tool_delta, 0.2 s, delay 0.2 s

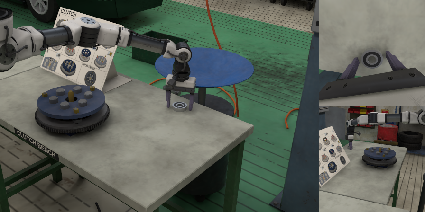R 91 806 1485, 0 100 0, -97 0 23, 78. Base. Camera 820, 1 48 88, 100 -1 0

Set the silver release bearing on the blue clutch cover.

R500500500500500500470 B500500500
